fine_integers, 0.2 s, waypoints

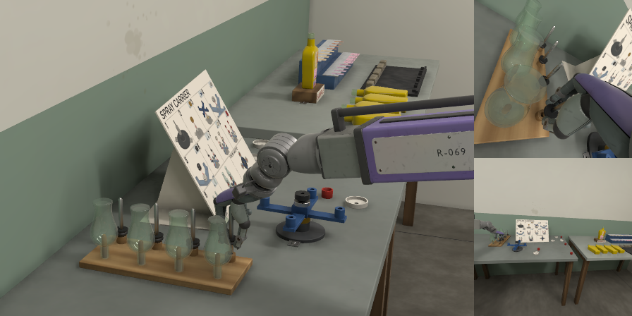R 654 -186 62, 0 0 -100, 87 -49 0, 21, tips 15 28 122, 24 63 123, 6 65 123, -8 29 71, -16 30 61. Base. Camera 240 1141 720, 27 -90 -33, -95 -30 2
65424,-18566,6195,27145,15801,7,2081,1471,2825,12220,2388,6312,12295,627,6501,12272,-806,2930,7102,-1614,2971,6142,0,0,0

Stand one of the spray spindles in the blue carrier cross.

65278,-20849,8831,27152,15798,14,632,1671,4225,11820,2273,5663,12199,617,6006,12161,-806,2830,6702,-1533,2964,5975,0,-1,0
